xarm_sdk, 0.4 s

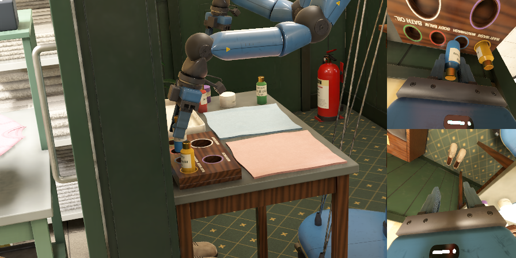R 474 -435 141, 21 0 -98, -67 72 -14, 56. L 687 347 107, 34 5 -94, -13 99 0, 33. Base. Camera 764 1792 649, -8 -93 -35, -99 11 -7
right.set_servo_cartesian([474.1, -435.1, 141.3, -171.6, 8.6, -135.8])
right.set_gripper_position(506)
left.set_servo_cartesian([686.6, 347.5, 106.8, 179.9, 20.1, -172.8])
left.set_gripper_position(298)
base.move(0.0, 0.0, 0.0)

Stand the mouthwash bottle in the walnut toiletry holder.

right.set_servo_cartesian([474.3, -435.0, 141.1, -171.6, 8.6, -135.8])
left.set_servo_cartesian([685.0, 366.0, 101.9, 179.7, 20.1, -172.7])
left.set_gripper_position(2)
base.move(0.1, 0.2, 0.0)
